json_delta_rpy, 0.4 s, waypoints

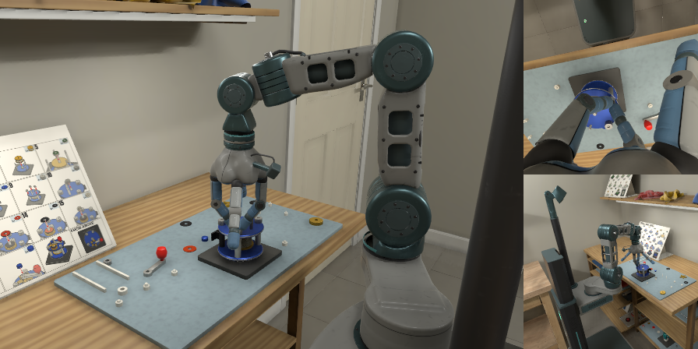R 424 -27 113, 0 0 -100, 82 57 0, 0, tips 0 -8 158, 124 0 138, 0 9 158, -124 0 138. Base. Camera -105 641 507, 55 -77 -32, -81 -58 2

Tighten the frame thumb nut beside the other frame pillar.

{"arm": {"position": {"x": 0.1, "y": -0.4, "z": -2.4}, "rotation": {"roll": 0.0, "pitch": 0.0, "yaw": -57.2}, "thumb": {"thumb_x": 0.0, "thumb_y": 15.2, "thumb_z": -9.1}, "index": {"index_x": -9.0, "index_y": 0.0, "index_z": 7.8}, "middle": {"middle_x": 0.0, "middle_y": -21.5, "middle_z": -14.4}, "ring": {"ring_x": 9.0, "ring_y": 0.0, "ring_z": 7.8}}}
